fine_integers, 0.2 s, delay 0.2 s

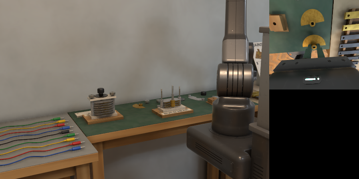R 417 -363 47, 0 0 -100, 0 -100 0, 18. Base. Camera -826 749 494, 89 -38 -25, -40 -92 -3
41722,-36307,4663,31405,12,-15,1815,0,0,0

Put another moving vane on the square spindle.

42142,-33545,13534,31414,14,-28,0,0,0,0
